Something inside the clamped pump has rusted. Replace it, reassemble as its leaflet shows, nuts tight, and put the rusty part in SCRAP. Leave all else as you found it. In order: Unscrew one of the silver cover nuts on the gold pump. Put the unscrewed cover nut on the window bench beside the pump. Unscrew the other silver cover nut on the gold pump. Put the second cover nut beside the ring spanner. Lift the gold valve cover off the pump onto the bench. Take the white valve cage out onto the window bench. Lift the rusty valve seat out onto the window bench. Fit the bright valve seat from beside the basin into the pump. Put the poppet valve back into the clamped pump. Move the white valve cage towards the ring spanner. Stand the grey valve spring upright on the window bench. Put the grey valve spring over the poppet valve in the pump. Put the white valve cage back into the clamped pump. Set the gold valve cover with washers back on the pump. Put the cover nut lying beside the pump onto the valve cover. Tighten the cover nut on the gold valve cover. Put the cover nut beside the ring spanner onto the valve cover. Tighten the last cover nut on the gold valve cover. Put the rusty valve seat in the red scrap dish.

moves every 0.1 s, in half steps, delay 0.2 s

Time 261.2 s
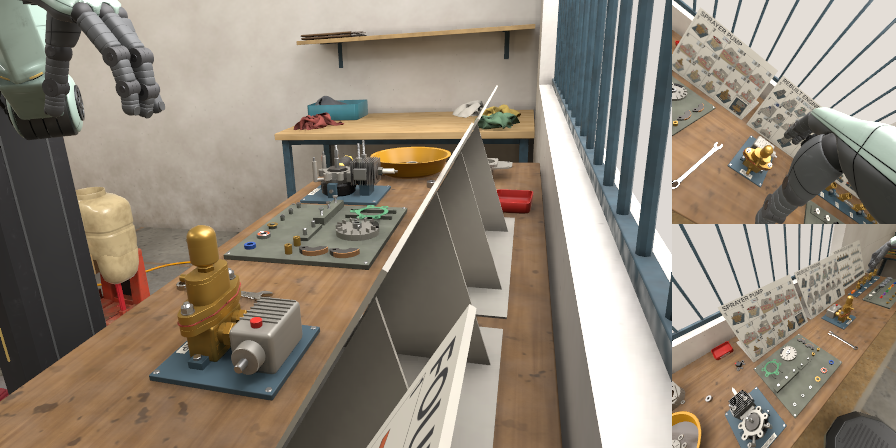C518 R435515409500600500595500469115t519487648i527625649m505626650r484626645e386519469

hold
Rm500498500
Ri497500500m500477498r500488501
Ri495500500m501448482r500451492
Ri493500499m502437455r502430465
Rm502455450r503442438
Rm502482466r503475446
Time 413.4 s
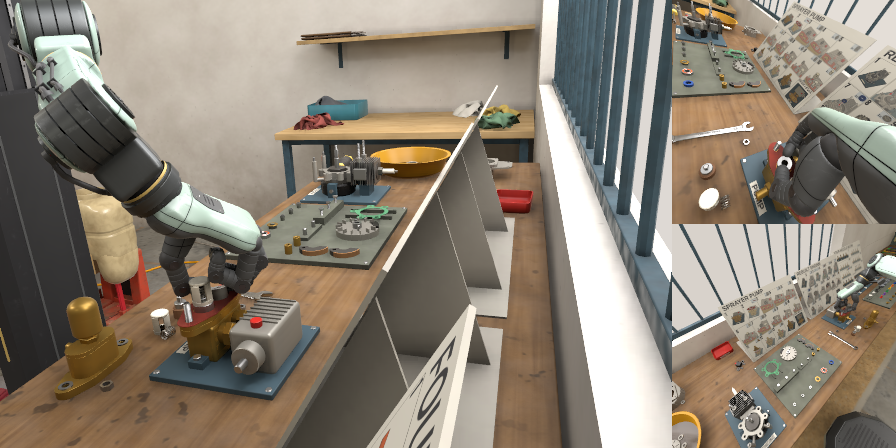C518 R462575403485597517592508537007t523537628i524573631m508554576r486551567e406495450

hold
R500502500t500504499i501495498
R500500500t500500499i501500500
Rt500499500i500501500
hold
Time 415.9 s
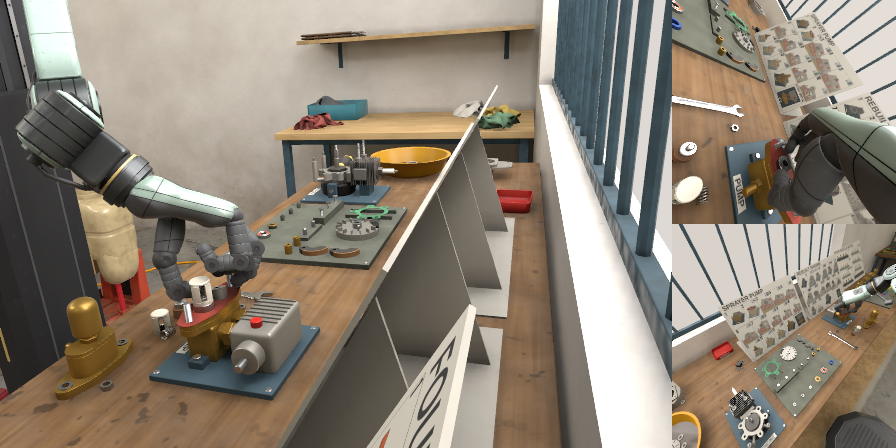C518 R463575403517596478592493538017t522531628i523581630m508553589r486548579e390523477

Rt500504500i501496500
Ri501495500
Rt500504500i501495500
Ri500495500
Rt500501500i500495500
Rt500497500i500495500
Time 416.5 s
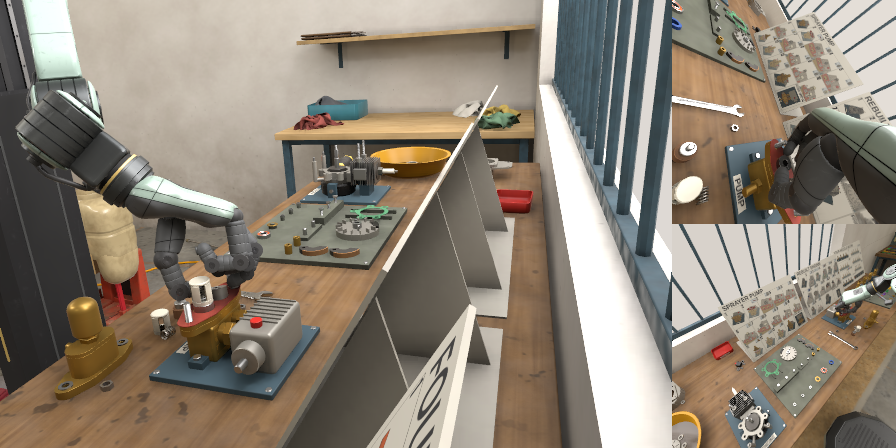C518 R463575403517596478592493538010t522535628i524575630m508553589r486548579e390523477

Rt500501499i500499499
Rt501505498i501497498m500500497r500500497
Rt501509497i501494497m500500496r500500496
hold
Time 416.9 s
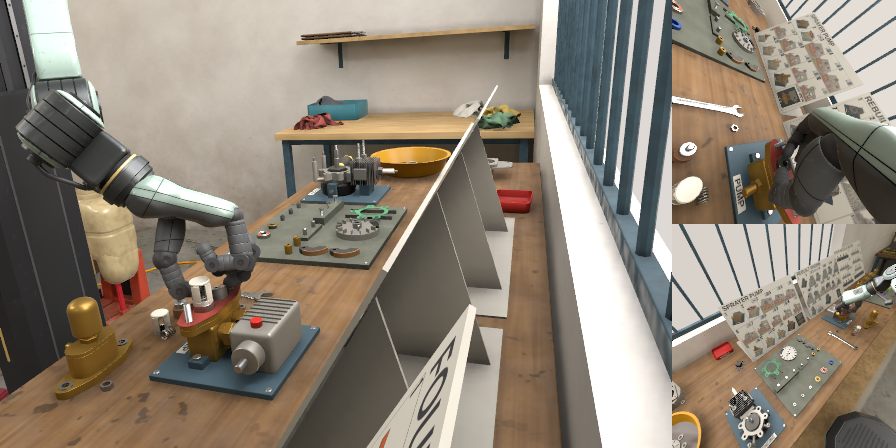C518 R463575403517596477592493538009t522534628i524572630m508553589r486548579e390523477

Rt500509497i501491496m500500496r500500497
Rm500500496r500500497
R500500500m500500496r500500497
Rm500500496r500501497
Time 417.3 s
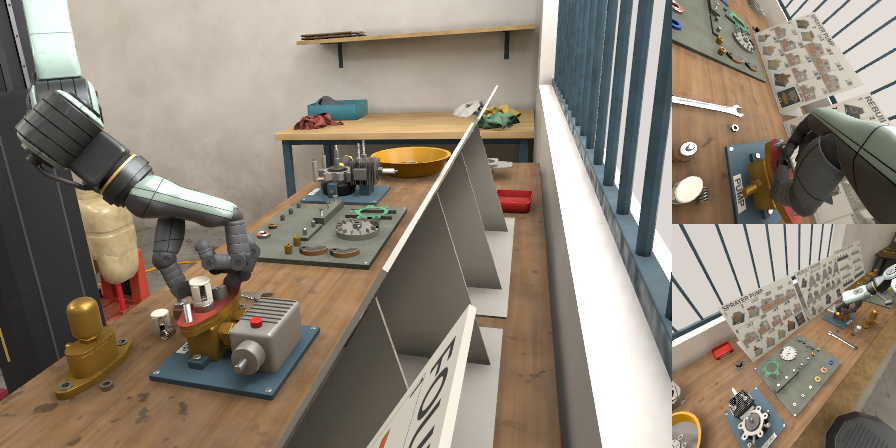C518 R463575403517596478592493538007t523536628i524573630m508553584r486548574e390523477

hold
Rm500500497r500501497
Rm500500497r500501497
hold
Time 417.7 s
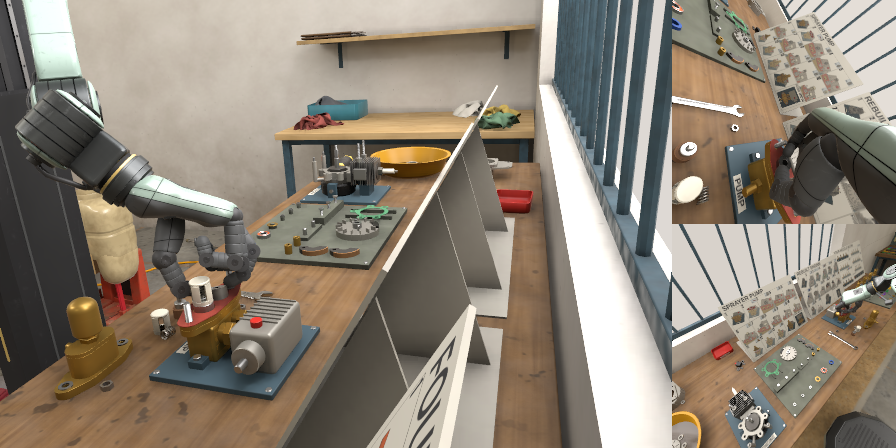C518 R463575403517596478592493538007t523536629i524573631m508553579r486549571e390523477

R500498500503500501500m500501498r500502498
R500496500505500502500
R502492499509498507500
R501492497518498512500
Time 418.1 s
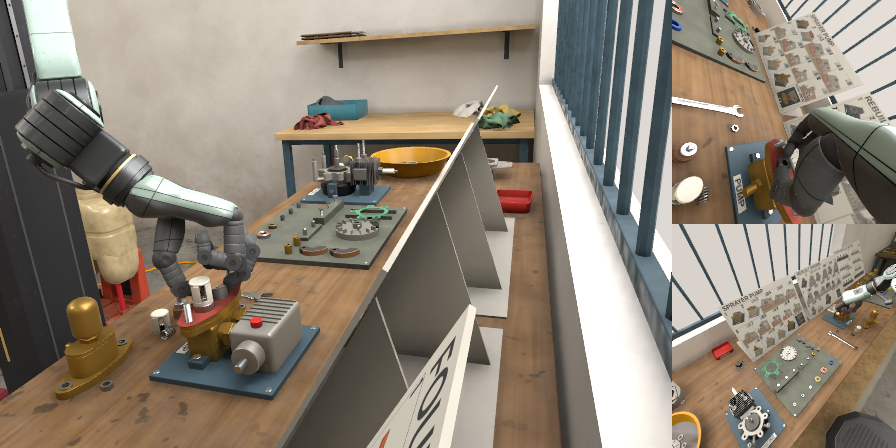C518 R463575403516596479592493538007t523536629i524573631m508554576r486551568e390522476

R502492495523500514500
R504492494523500514500
R503494497518500512500
R502496499512500508500
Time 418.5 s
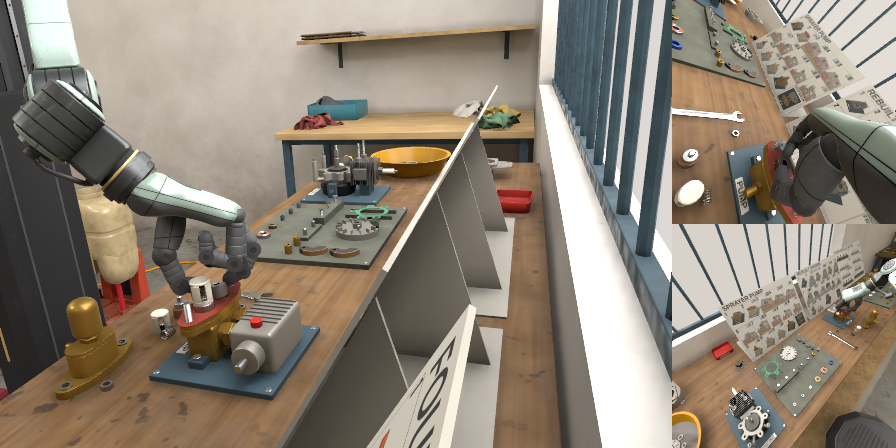C518 R463574403508599493593495538008t523536629i524573631m508554576r486552567e395515467

R500496500506500504500
hold
hold
hold
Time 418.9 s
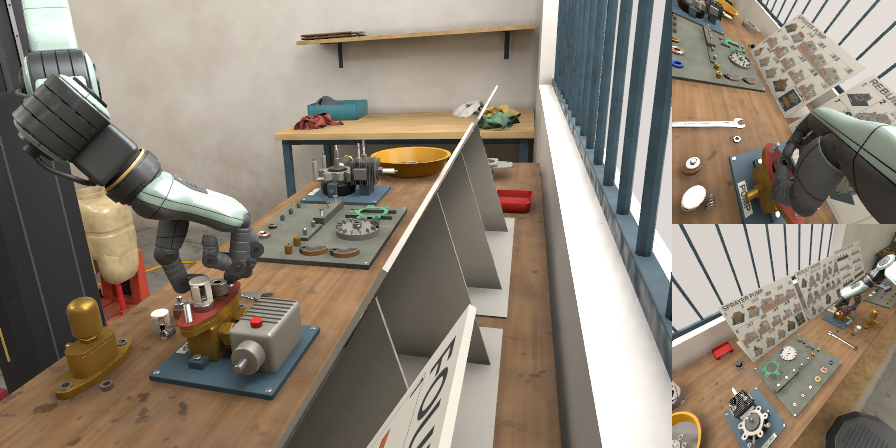C518 R463573403503600501593497538008t522536629i524573631m508554576r486552567e397511463

hold
R502500499497500512500
R503500501491500524500
R504500500488500527500
R505502502490500528500
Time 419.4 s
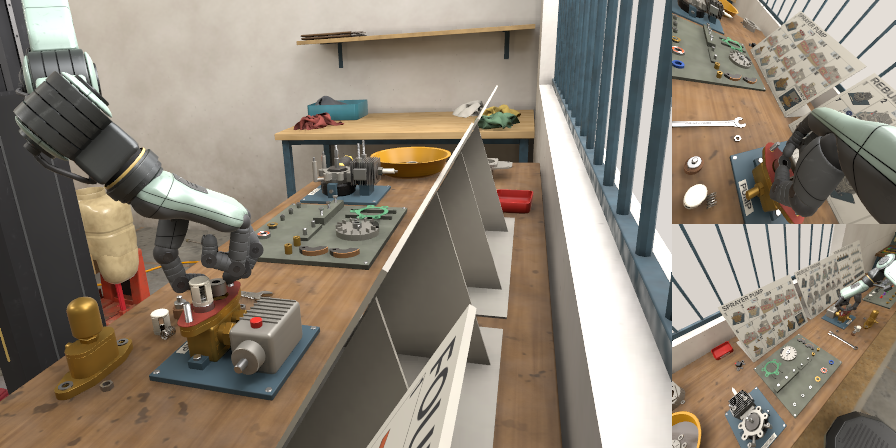C518 R463573402497600499593504537008t522536629i524573631m508554576r486552567e399511463

R505504502490500526500
R503504501489500524500
R501502502494500516500
R503502503
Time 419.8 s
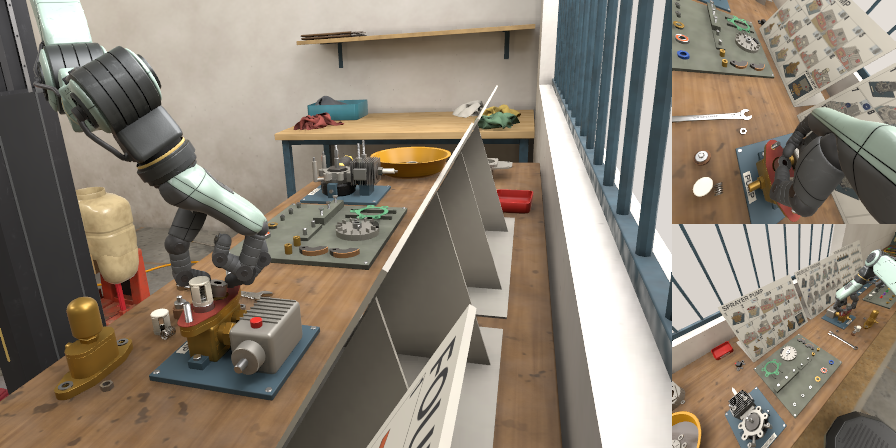C518 R463574402476597491590525536008t522536629i524573631m508554576r486552567e405509465

hold
R503500501
R504500500501500497500
R505500502502500495500
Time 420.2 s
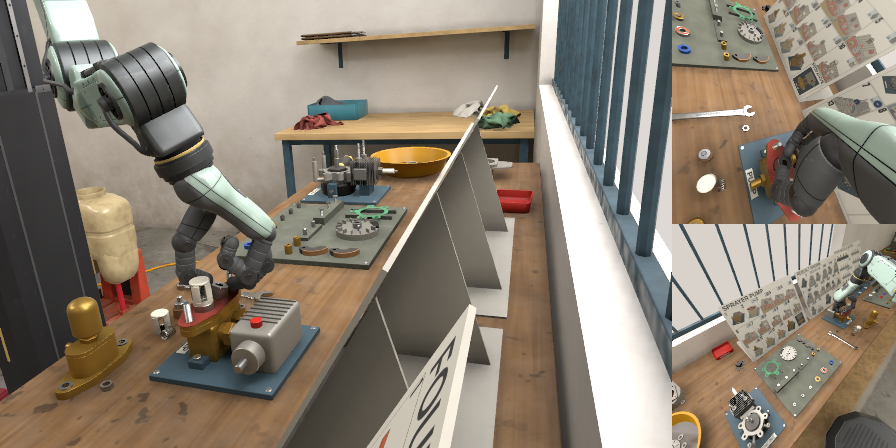C518 R463574402472595489588530536008t522536629i524573631m508554576r486552567e407509465

R500500500506500484500
R496502500510500474500
R495504498511500471500
R495504498511500471500
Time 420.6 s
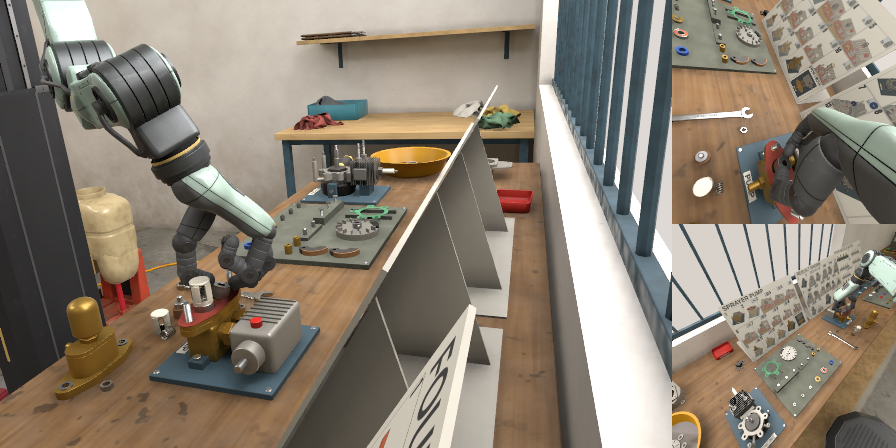C518 R463574403480598492591521536008t523536629i524572631m508554576r486552567e403510464

R495504498509500474500
R497506497507500482500
R497508497504500489500
hold
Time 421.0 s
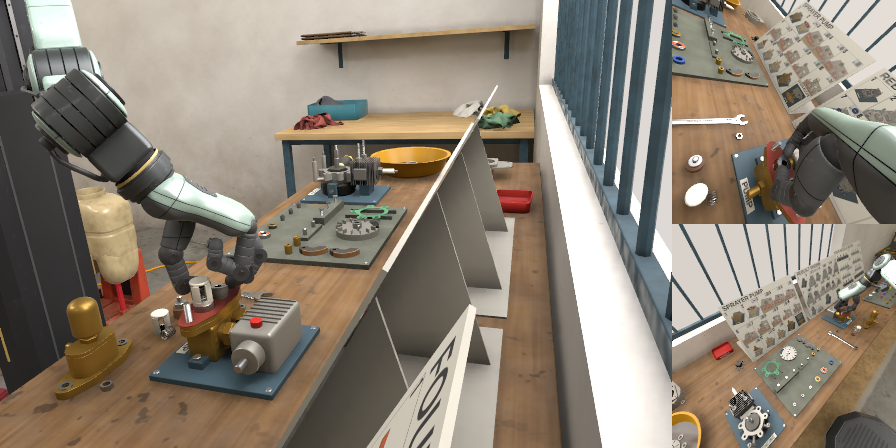C518 R463575403500600499593500537008t523536629i524572630m508554576r486552567e398511463

hold
hold
hold
hold
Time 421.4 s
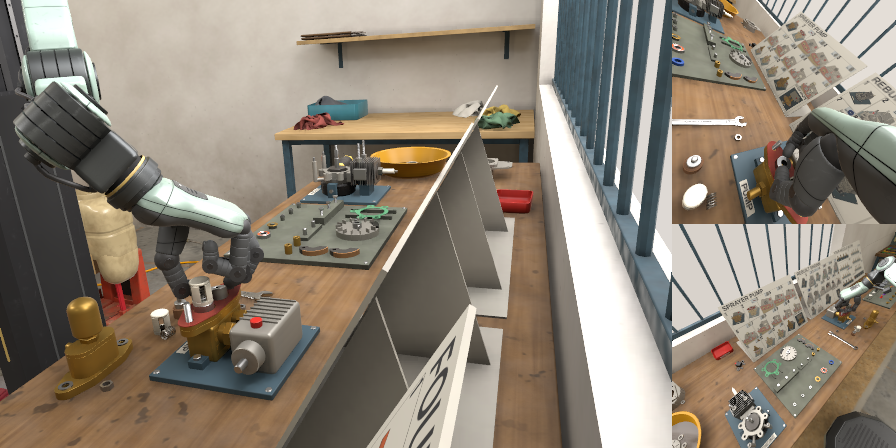C518 R463575403503600500593497537008t523536629i524572630m508554576r486552567e397511463

hold
R502502499503500501500
R502498499505500502500
R500496500509500505500
R500496500511500504500
R500498500508500503500
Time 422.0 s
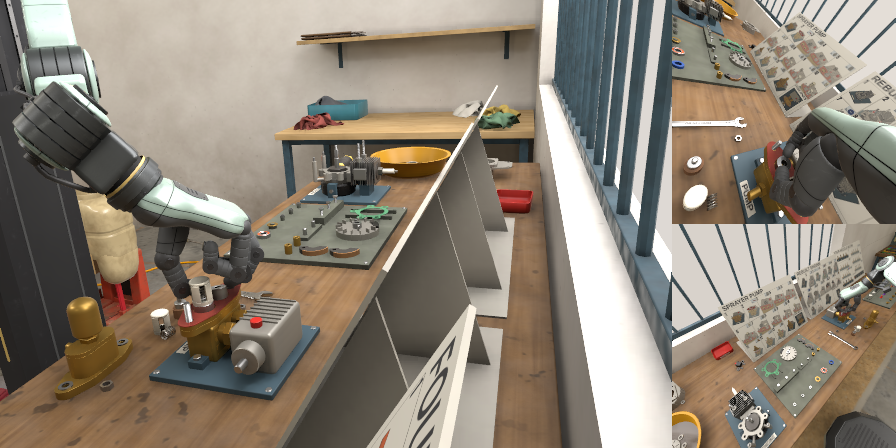C518 R463575403501600504593497537008t523536629i524572630m508554576r486552567e398509461

R500498500505500502500
hold
hold
hold
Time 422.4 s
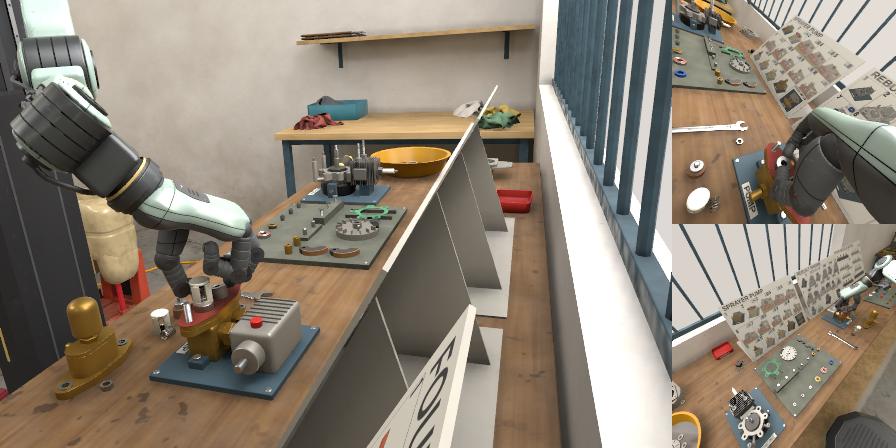C518 R463574403500600509593497537008t522536629i524572630m508554576r486552567e399506458

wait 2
R500500500505500502500
R502502499511500504500
R501500497511500504500
R501500497508500503500
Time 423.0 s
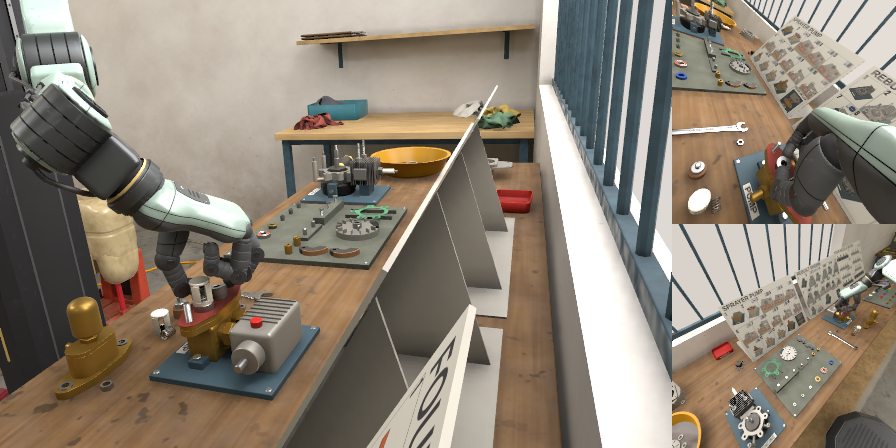C518 R463574403498599513593497537008t522536629i524572630m508554576r486552567e401503455

R500500500505500502500
R500498500503500503500
R500500500503500501500
R502502499503500501500
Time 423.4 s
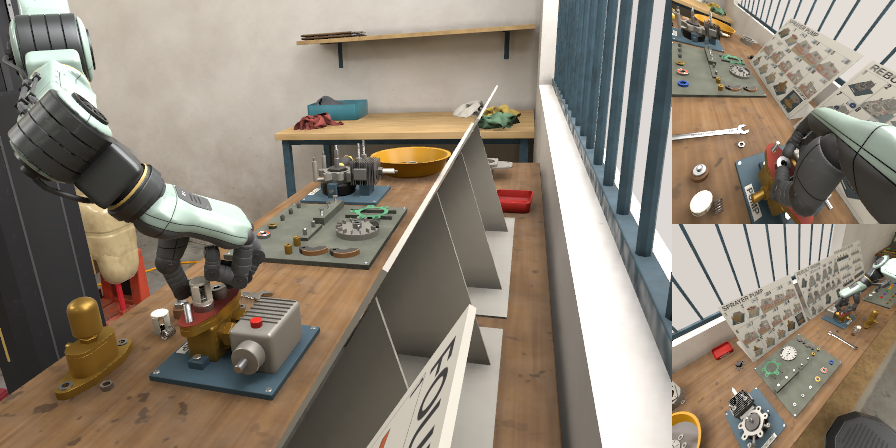C518 R463575403496598517593497537008t522536629i524572630m508554576r486552567e402499452

hold
R500500500503500501500
R500502500
hold
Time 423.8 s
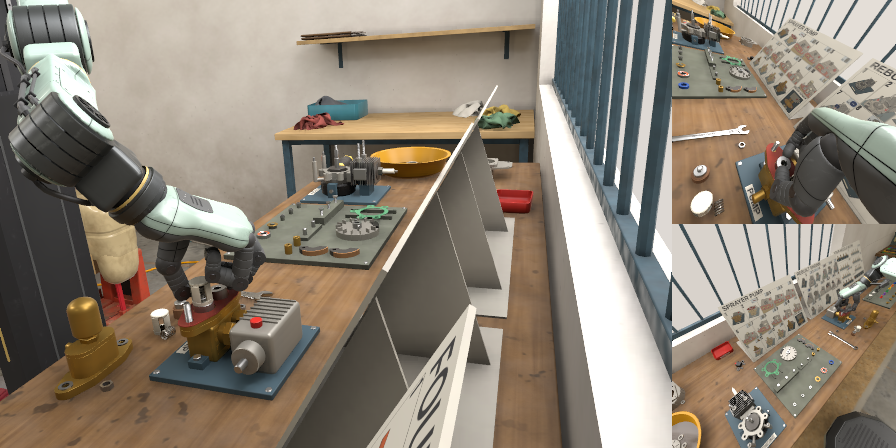C518 R463575403495598520593497537008t522536629i524572630m508554576r486552567e403496450

hold
hold
hold
hold
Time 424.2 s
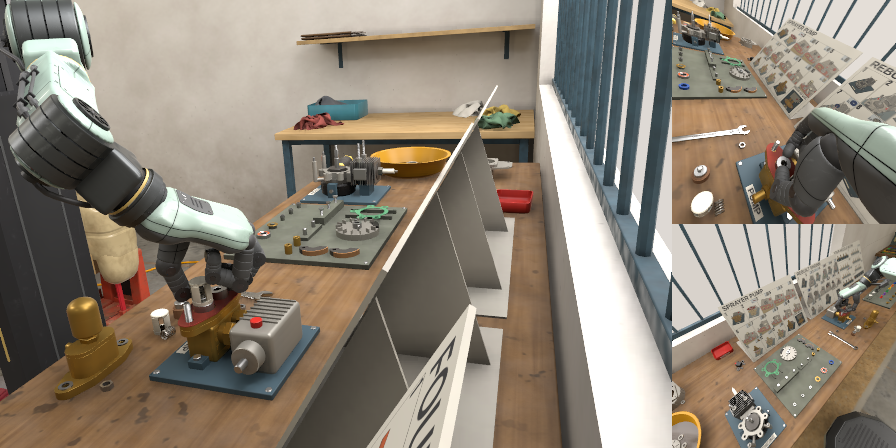C518 R463575403495598520593497537008t522536629i524572630m508554576r486552567e403495449

hold
Rt501505498i501496499
Rt499500500i500499500
Rt500499500i500501500
hold
Rt501498500i500502500
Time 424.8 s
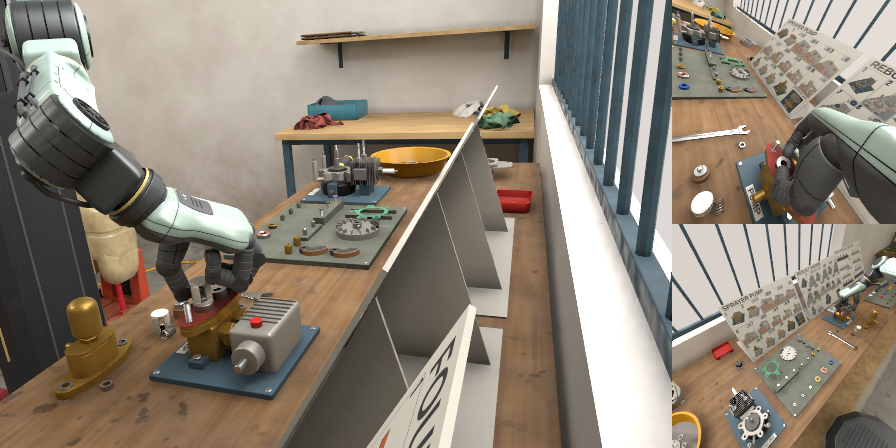C518 R463575403495598520593497537008t522536629i524572631m508554576r486552567e403495449

Rt500498500i499503500m500500501r500499501
Rt500495500i499507500m500499506r500498506
Rt500493500i499509499m500499507r500497508
Rt500495500i499508500m500500507r500498508
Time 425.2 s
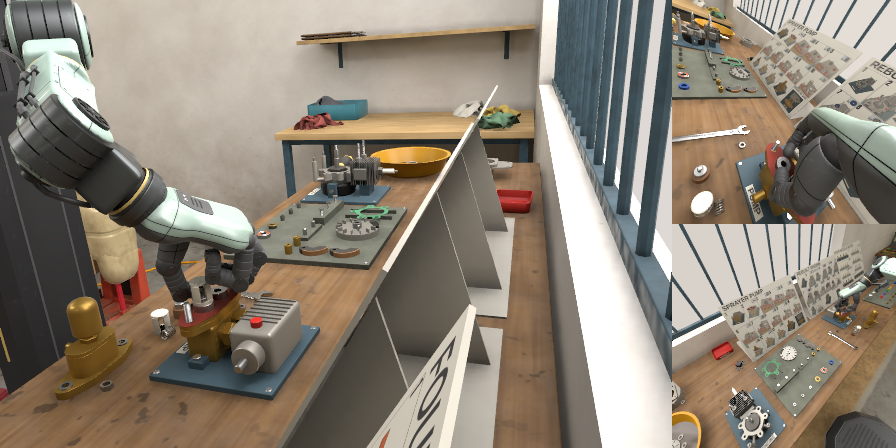C518 R463575403495598520593497537013t522533629i523576631m508553578r486550569e403495449

Rt500498500m500500507r500499506
Rm500500506r500500504
Rt500501500
Rr500500501
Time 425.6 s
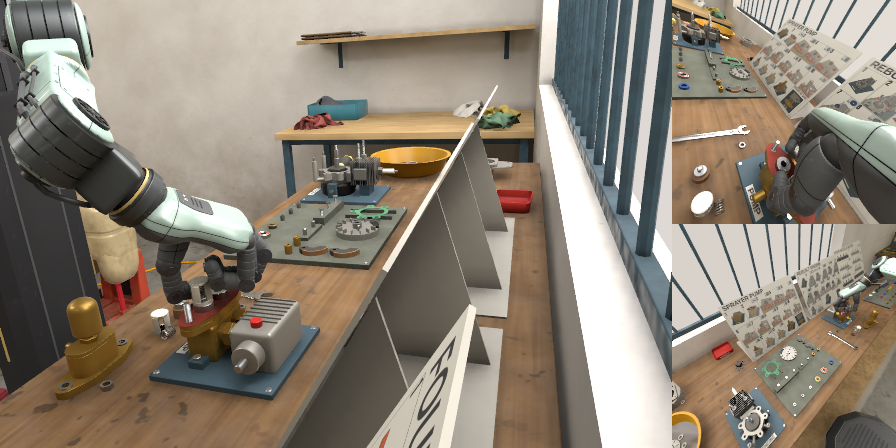C518 R463575403495598520593497537021t522528629i522584631m508553587r487548578e403495449

Rm500500501r500500501
R500500500497500499500
R500500500492500497500
R499500503484500494500
R498498505479500492500
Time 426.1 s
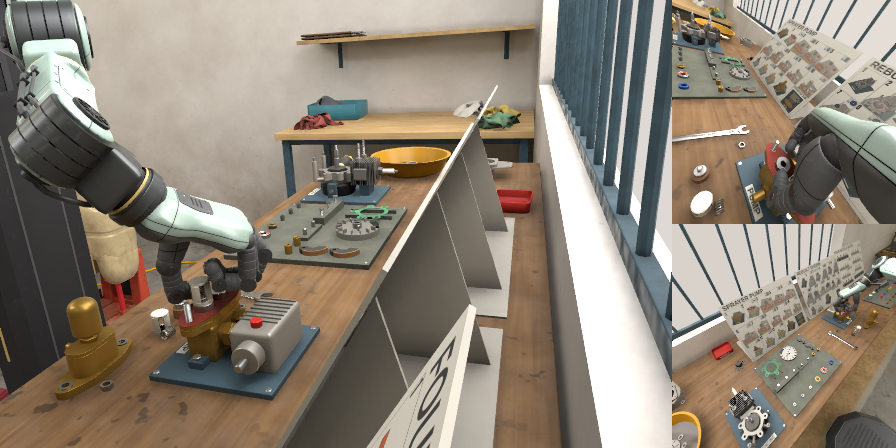C518 R463575403496598518593497537021t522529629i522584631m508553589r486548580e402498452

R498496505479500492500
R499484503487500495500
R500472500495500498500
R500462500
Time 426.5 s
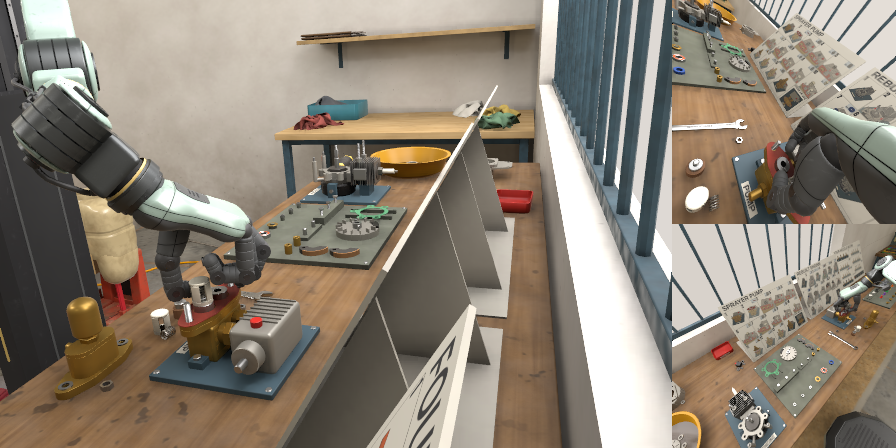C518 R463574403501600504593497537021t522529629i522584631m508553589r486549580e398510462

R498458501
R491468508
R481484517
R461496536500500500500
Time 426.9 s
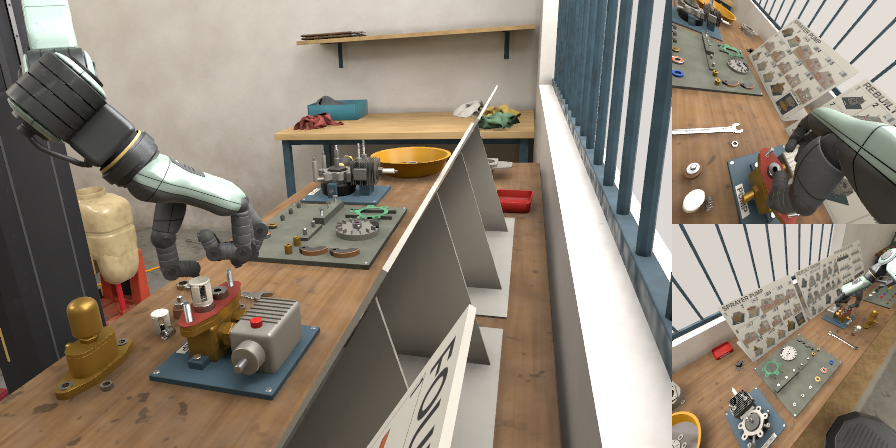C518 R462566403502600502593497537021t522529629i522584631m508553589r486549580e397512463

R442498551
R431506562500500500500
R431516562500500500500
R443540551
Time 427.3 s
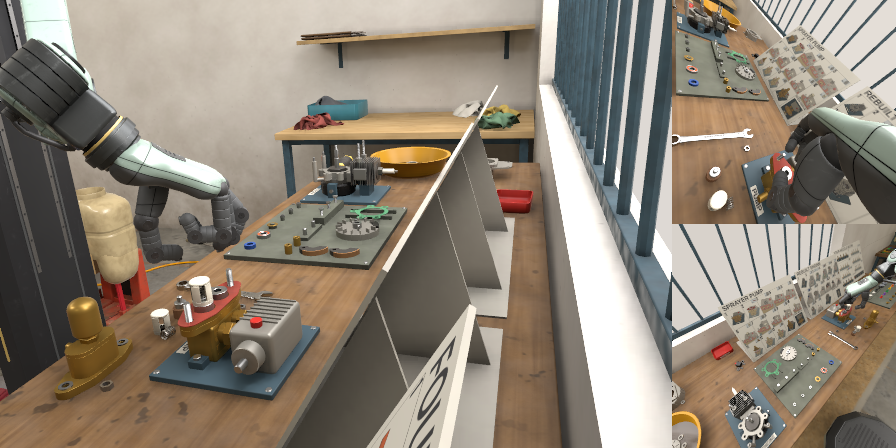C518 R452564411502600501593497537021t522529629i522584631m508553589r486549580e389522474

R460562535
R480564519
R494550507500500500500
R498528501
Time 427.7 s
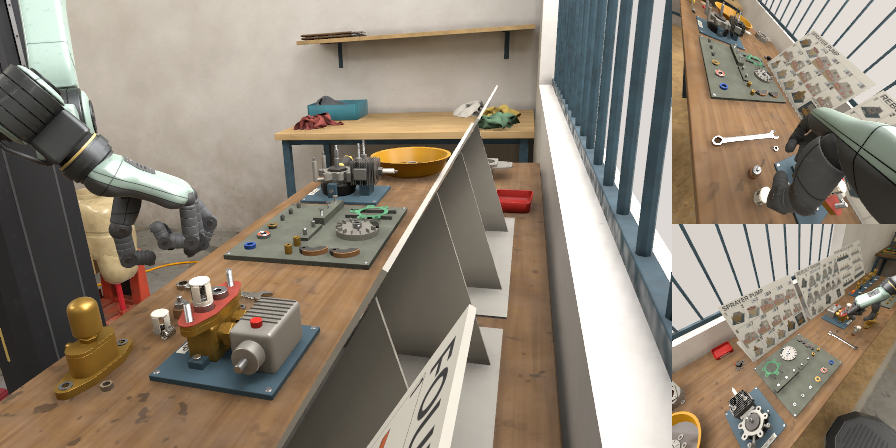C518 R441574421503600501593497537021t522529629i522584631m508553589r486549580e383528484

hold
hold
hold
hold
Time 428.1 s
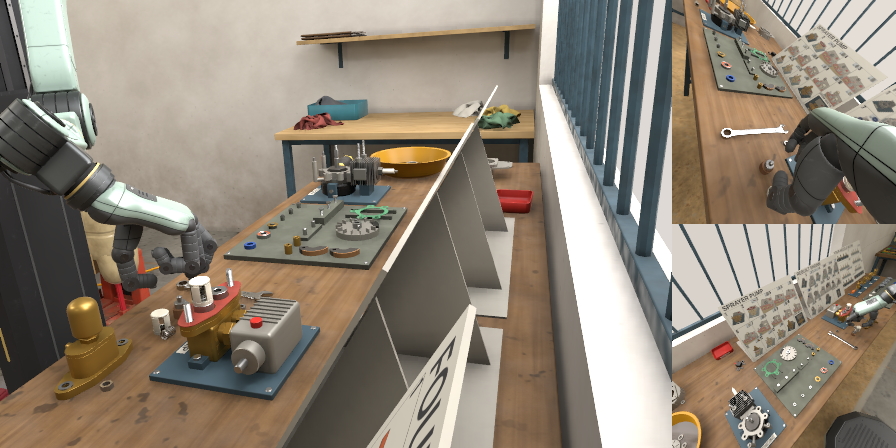C518 R441579422503600501593497537021t522529629i522584631m508553589r486549580e382528485

R504516509
R508530518
R507534517
R504530509
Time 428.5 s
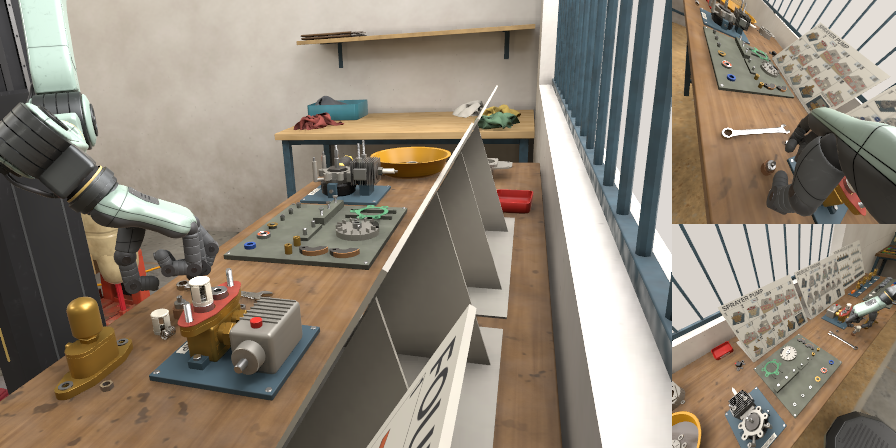C518 R442583424503600501593497537021t522529629i522584631m508553589r486549580e382529487

R502528504
R499522503
R498512501
R500504500
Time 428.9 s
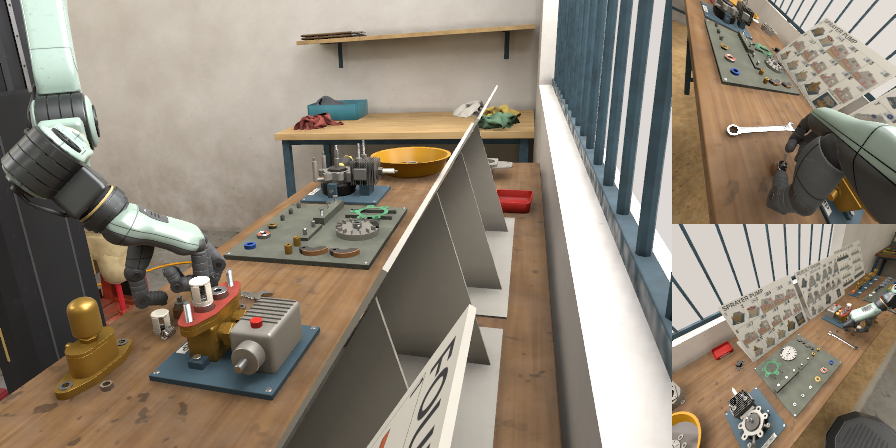C518 R442589425503600501593497537021t522529629i522584631m508553589r486549580e382529488

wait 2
Rt500501500i500498500
Rt500505500i501495500
Ri501495500
Ri501495500
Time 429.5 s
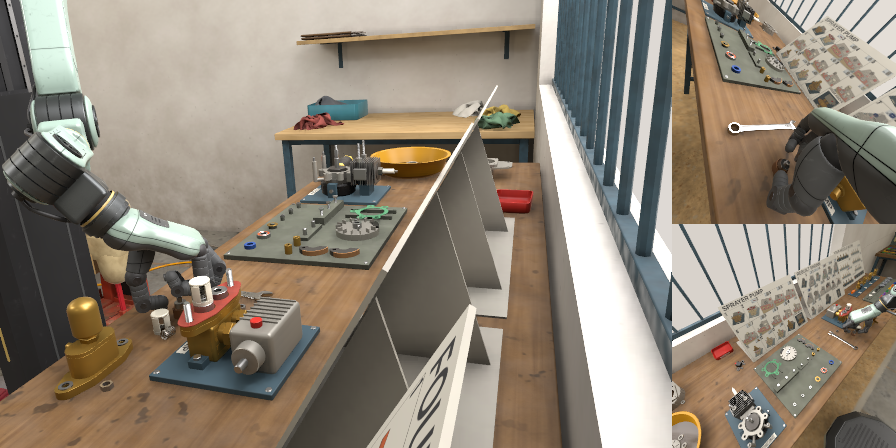C518 R442589425503600501593497537020t522529629i523583631m508553589r486549580e382529488

Ri501495500
Rt500501500i500495500
Rt500502500i500495500
Rt500503500i500495500
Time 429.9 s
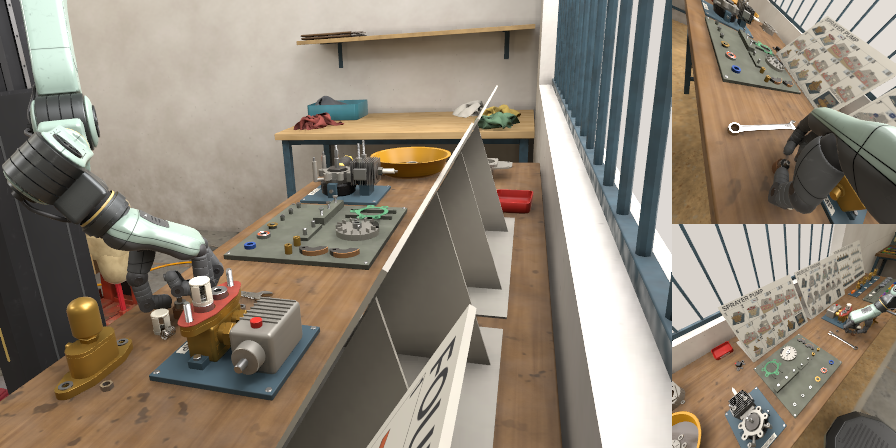C518 R442589425503600501593497537011t522534629i524576631m508553589r486549580e382529488

Rt500504500i501495500
Rt500504500i501495500
Rt500504500i501495500
Rt500498500i500499500
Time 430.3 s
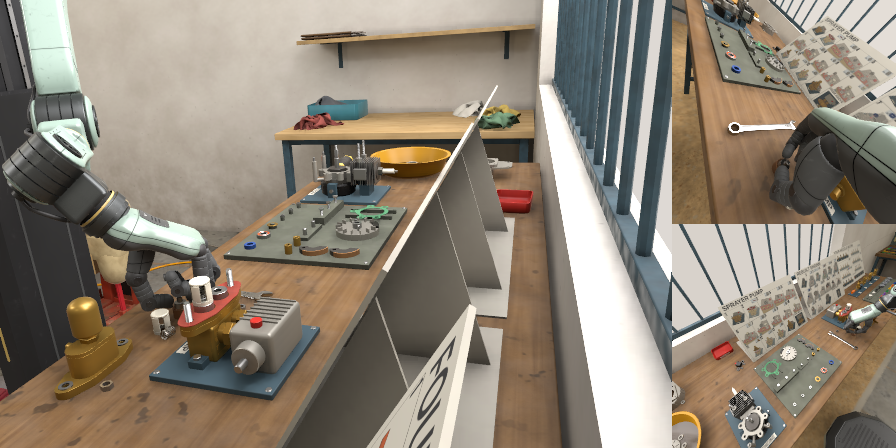C518 R442589425503600501593497537005t522537629i524570631m508553589r486549580e382529488

Rt500501498i500498498m500500499r500500499
Rt500503497i500496497m500500496r500500497
Rt501506497i501495497r500500496
Rm500500496r500500496
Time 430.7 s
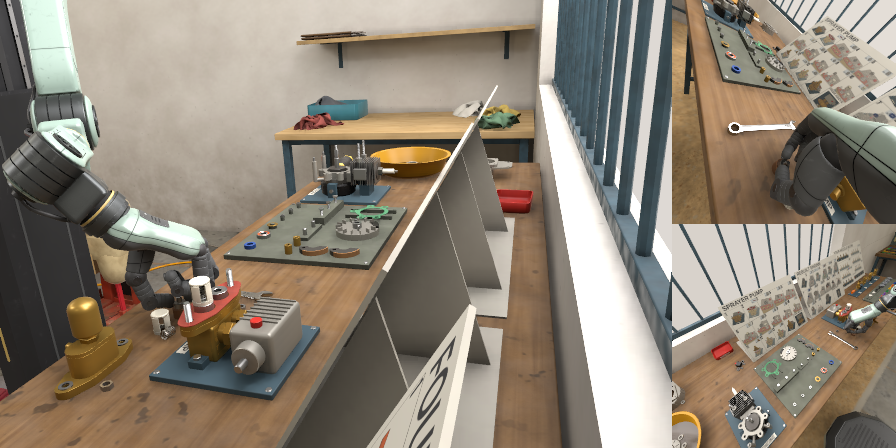C518 R442589425503600501593497537004t522537628i524568631m508553588r486549579e382529488

Rt500505499i501495498m500500496r500500497
Rt500503499i500497499m500500496r500500497
Rm500500496r500501497
hold
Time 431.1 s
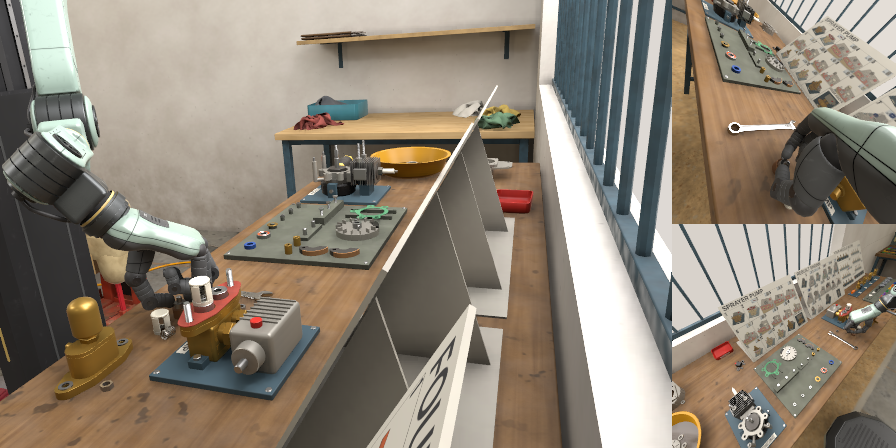C518 R442589425503600501593497537004t522538629i524569631m508553582r487549574e382529488

hold
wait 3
R500498500
R500494500
R500488500
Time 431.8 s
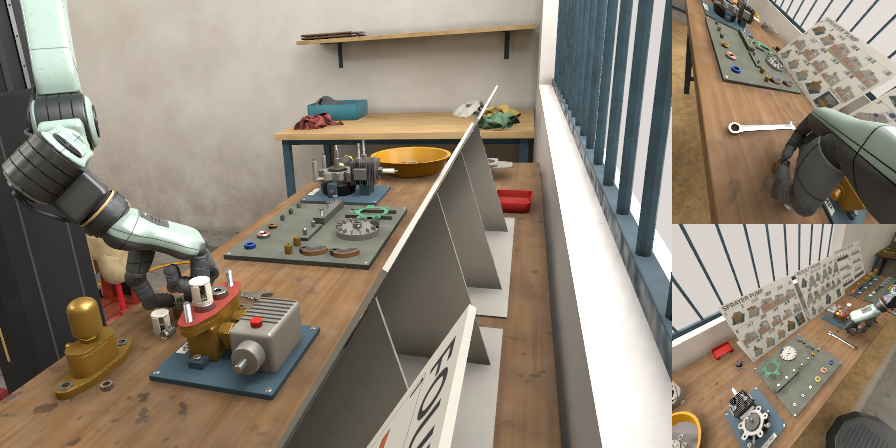C518 R442589425503600501593497537004t522538629i524569631m508553580r486550572e382529488

R500482500
R500478500
R500472500
R502466499
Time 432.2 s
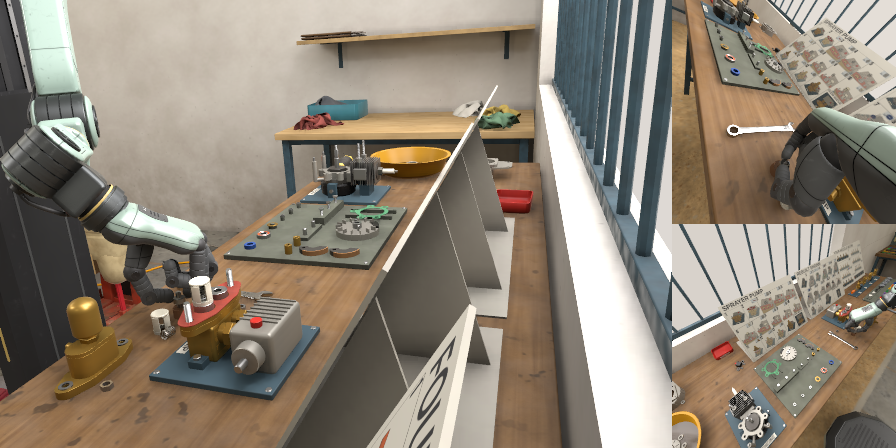C518 R442586425503600501593497537004t522538629i524569631m508553580r486550572e382529488

R508468492
R516470482
R531464467
R545458452
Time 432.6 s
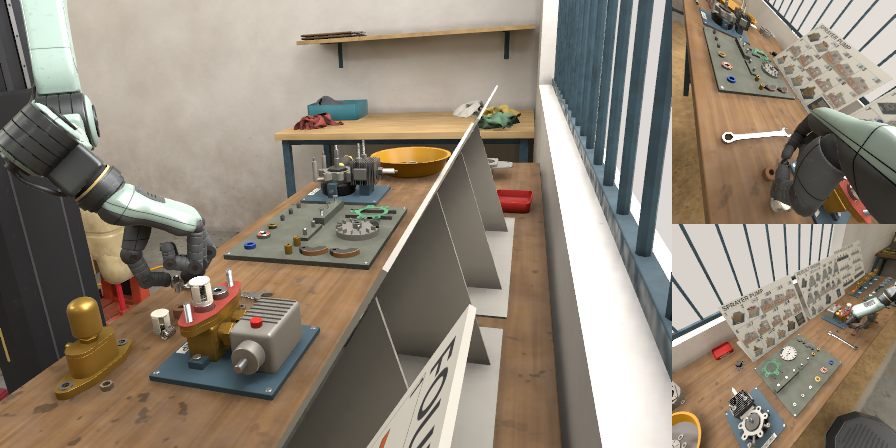C518 R443579424503600501593497537004t522538629i524569631m508553580r486550572e383528486

R555454441
R558454438i501496498m500500501
R552458443500500500500
R543464453t500504499i501495498m499500500r500501499
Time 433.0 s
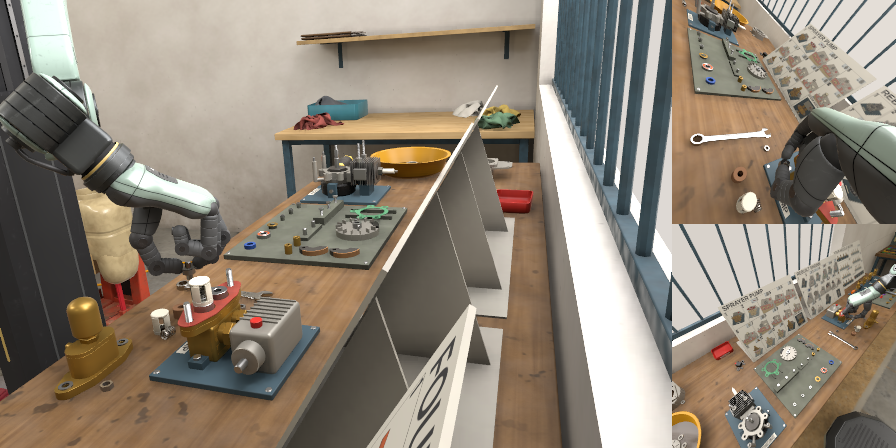C518 R454570413502600501593497537004t522538629i524569631m508553580r486550572e392519472

R530476468i501495497m500500498r500501498
R518486481t500505498m500501497r500501497
R508494492t501506498i501494497m500501497
Rt500504498i500496498
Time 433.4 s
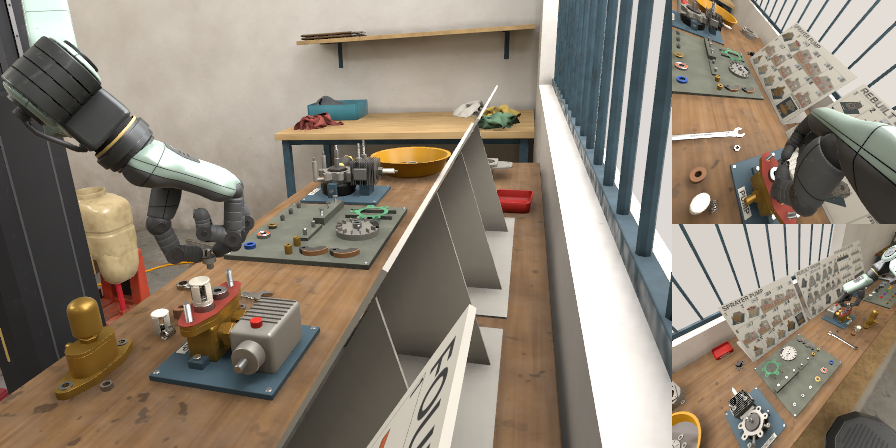C518 R462564404502600502593497537004t522537629i525568631m508553579r486551570e397512463

Rt500503499i500497499m500500501
Rm500499502r500500502
Rm500499502
Ri501497498m500499502r500499502
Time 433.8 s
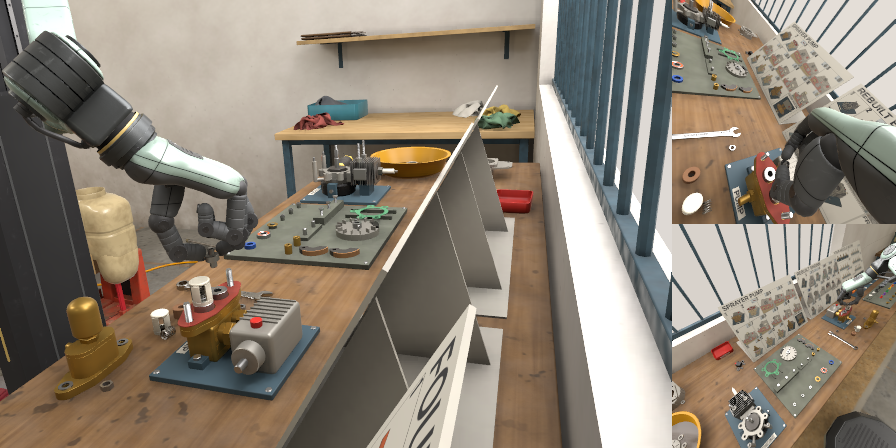C518 R463563403502600501593497537004t522537629i524568631m508554578r486551569e397511463

R500498500
hold
R500502500
R500512500
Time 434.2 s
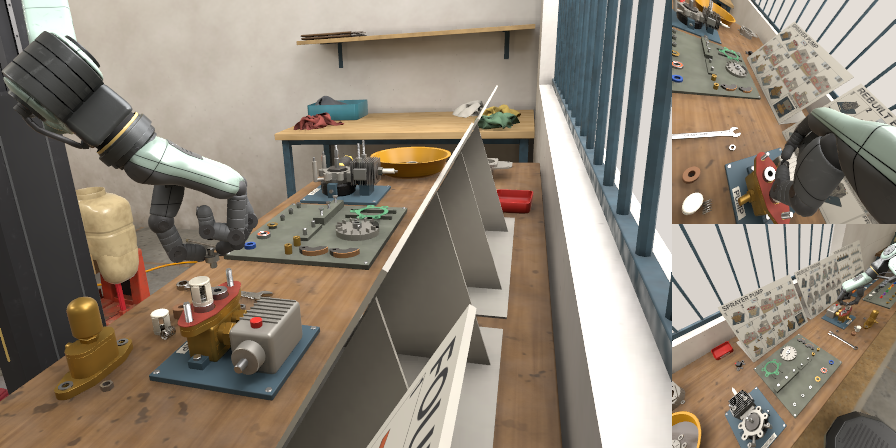C518 R463563403502600501593497537004t522537629i525568631m508553580r486550571e397511463

R501522502
R501526502498500501500
R501524502
R501518502
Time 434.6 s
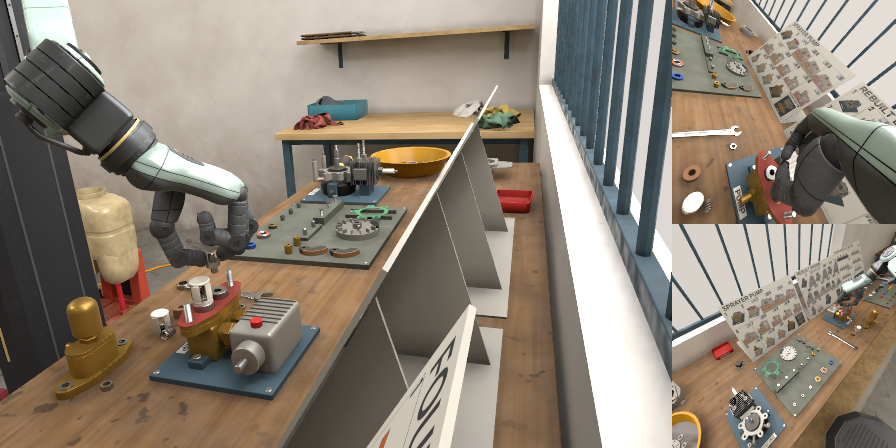C518 R463567403502600501593497537004t522537629i525568631m508553580r486550571e397512463

R500510500
R500506500
R501504502
hold
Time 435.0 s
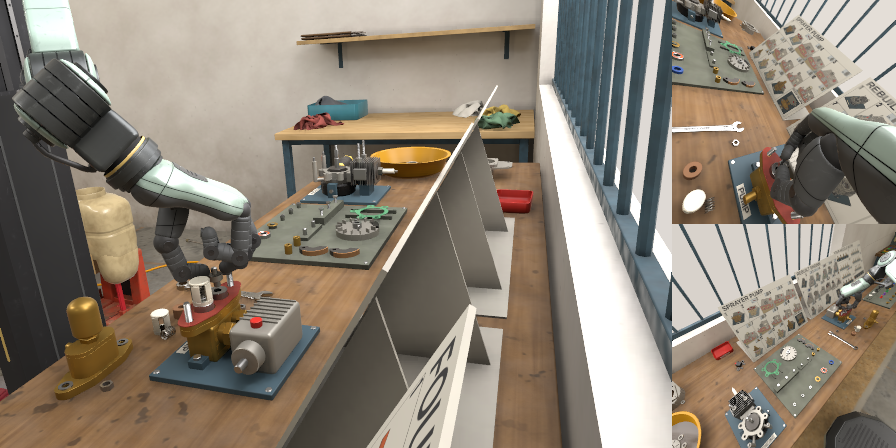C518 R463570403502600501593498537004t522537629i525568631m508553580r486550571e397512464

R502500499
hold
R501500497
R499500498
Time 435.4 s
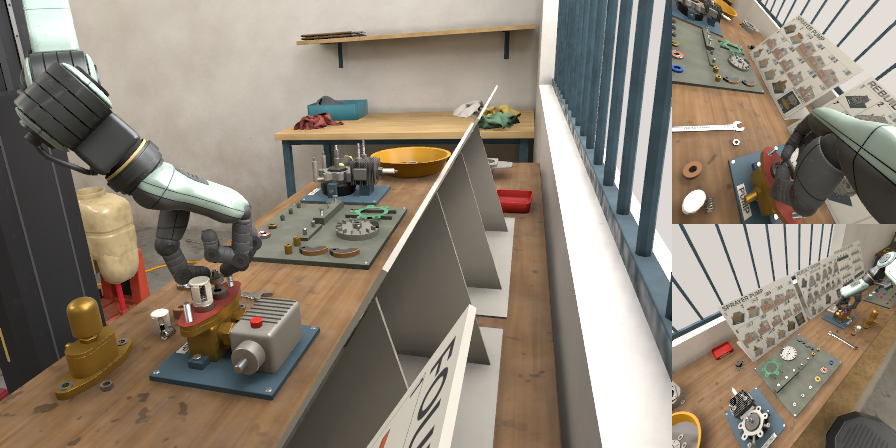C518 R463571403502600501593498537004t522537629i525568631m508553580r486550571e397512464

R496500500
hold
R499500503
hold
